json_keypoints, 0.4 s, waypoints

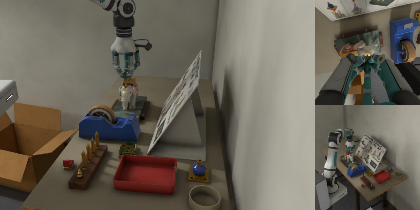R 563 284 186, 0 0 -100, -97 -23 0, 10, tips 0 -15 147, 13 -4 147, 7 10 147, -7 10 147, -13 -4 147. Camera 623 -812 547, 6 91 -41, 100 -6 1
{"arm": {"points": [563.0, 284.0, 306.5, 577.9, 287.8, 186.5, 548.4, 280.8, 186.5], "thumb": [0.0, -15.1, 146.7], "index": [13.3, -4.2, 146.6], "middle": [7.3, 9.9, 146.9], "ring": [-7.1, 9.8, 146.8], "little": [-13.1, -4.2, 146.6]}}

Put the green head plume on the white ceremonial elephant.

{"arm": {"points": [563.2, 284.0, 302.4, 572.8, 286.4, 182.4, 553.3, 281.8, 182.4], "thumb": [0.0, -4.7, 141.1], "index": [-0.9, 0.6, 138.3], "middle": [-1.1, -1.4, 138.8], "ring": [1.5, -2.2, 137.8], "little": [1.1, 0.7, 138.2]}}
